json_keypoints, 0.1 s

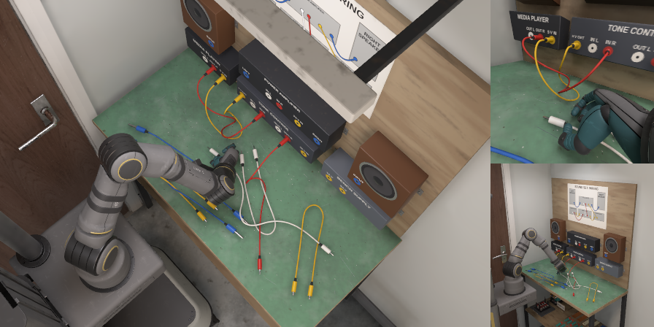R 496 44 16, -1 58 -81, 100 4 1, 9, tips 15 24 90, 15 55 91, 5 36 62. Base. Camera 86 -510 1593, 26 28 -92, 73 -68 0
{"arm": {"points": [497.5, -25.8, 113.5, 481.3, 43.3, 15.7, 510.3, 44.3, 15.9], "thumb": [14.6, 24.2, 90.3], "index": [14.8, 55.1, 91.5], "middle": [5.0, 36.4, 62.4]}, "base": [0.0, 0.0, 0.000]}

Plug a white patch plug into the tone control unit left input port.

{"arm": {"points": [506.2, -31.0, 104.1, 482.2, 43.7, 12.1, 510.7, 47.5, 12.3], "thumb": [14.7, 24.4, 90.7], "index": [14.4, 54.7, 92.1], "middle": [4.9, 36.4, 62.5]}, "base": [0.0, 0.2, 0.000]}
